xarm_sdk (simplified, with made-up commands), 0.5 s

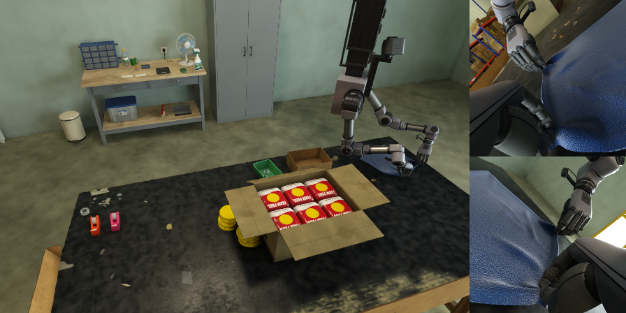R 456 -120 32, 13 9 -99, 50 85 14, 0, tips 17 49 119, 22 60 126, 5 59 126, -11 52 122, -29 53 110. L 563 83 32, 8 -13 -99, 29 95 -10, 0, tips 17 -48 120, 22 -61 126, 5 -59 125, -11 -53 122, -30 -54 110. Base. Camera 134 -2075 1340, -35 73 -59, 90 44 0
right.set_servo_cartesian([456.1, -120.5, 31.8, 171.9, 3.9, 148.8])
right.set_gripper_position(0)
right.move_thumb(16.5, 48.5, 119.5)
right.move_index(21.6, 60.2, 126.1)
right.move_middle(5.0, 59.5, 125.9)
right.move_ring(-11.1, 51.5, 122.0)
right.move_little(-29.3, 52.8, 109.7)
left.set_servo_cartesian([562.7, 83.2, 32.1, -174.1, 6.5, 163.7])
left.set_gripper_position(0)
left.move_thumb(16.7, -48.1, 119.6)
left.move_index(21.7, -61.0, 125.9)
left.move_middle(5.0, -59.3, 125.3)
left.move_ring(-11.3, -52.8, 121.9)
left.move_little(-29.6, -54.2, 109.6)
base.move(0.0, 0.0, 0.0)

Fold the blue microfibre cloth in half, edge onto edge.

right.set_servo_cartesian([435.3, -112.7, 67.9, 161.2, 18.5, 150.4])
right.move_thumb(20.3, 75.6, 103.5)
right.move_index(19.6, 34.0, 113.9)
right.move_middle(5.0, 45.7, 119.4)
right.move_ring(-11.3, 51.0, 122.0)
right.move_little(-29.6, 52.3, 109.6)
left.set_servo_cartesian([532.4, 96.0, 70.4, -166.8, 20.0, 165.3])
left.move_thumb(20.6, -75.1, 103.6)
left.move_index(19.7, -34.9, 113.8)
left.move_middle(5.0, -46.2, 119.2)
left.move_ring(-11.3, -52.2, 121.9)
left.move_little(-29.7, -54.1, 109.6)
base.move(-0.1, 0.0, 0.0)
